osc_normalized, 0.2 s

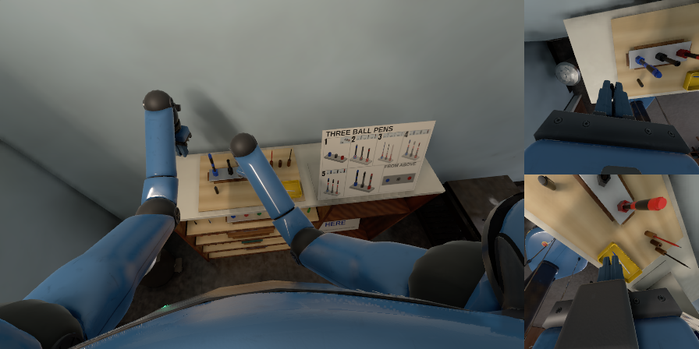R 535 -33 146, 16 -12 -98, 82 -53 20, 3. L 633 216 199, 0 0 -100, -34 -94 0, 8. Base. Camera 98 -8 859, 52 -7 -85, -13 -99 0

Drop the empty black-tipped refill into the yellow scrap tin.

[-0.063, -0.147, -0.166, -0.172, 0.208, 0.233, 1.00, 0.000, 0.000, 0.000, 0.000, 0.000, 0.000, 0.99, 0.000, 0.000, 0.000]
